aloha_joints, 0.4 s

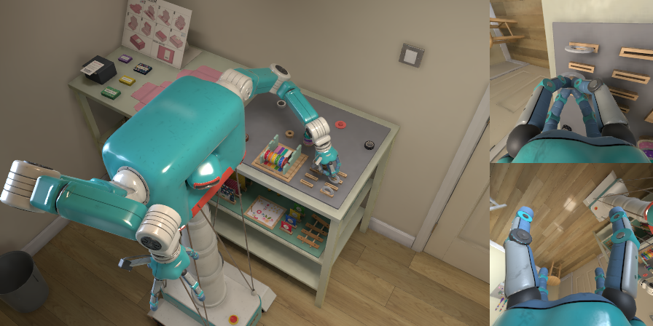R joints 5 146 7 108 -33 83 107, 317 -385 509, 0 0 -100, 0 100 0, 126, tips 0 -73 123, 72 0 123, 0 72 123, -72 0 123. L joints -8 62 -14 121 -137 67 -99, 356 422 86, 40 -2 -92, -64 -72 -26, 2, tips 0 8 123, 8 0 123, 0 -8 123, -8 0 123. Torso joints 591. Base. Camera 733 -674 1443, -38 53 -75, 83 55 -3
[-0.139, 1.082, -0.247, 2.118, -2.399, 1.163, -1.734, 0.02, 0.000, 0.008, 0.123, 0.008, 0.000, 0.123, 0.000, -0.008, 0.123, -0.008, 0.000, 0.123, 0.083, 2.553, 0.117, 1.878, -0.574, 1.455, 1.861, 1.00, 0.000, -0.073, 0.123, 0.072, 0.000, 0.123, 0.000, 0.072, 0.123, -0.072, 0.000, 0.123, 0.591, 0.000, 0.000, 0.000]

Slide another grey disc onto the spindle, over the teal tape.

[-0.346, 1.128, 0.049, 2.126, -2.154, 1.011, -1.723, 0.00, 0.000, -0.003, 0.117, -0.007, 0.000, 0.113, 0.000, 0.009, 0.112, 0.008, 0.000, 0.113, 0.083, 2.553, 0.117, 1.877, -0.574, 1.456, 1.860, 1.00, 0.000, -0.073, 0.123, 0.072, 0.000, 0.123, 0.000, 0.072, 0.123, -0.072, 0.000, 0.123, 0.591, 0.000, 0.000, 0.000]
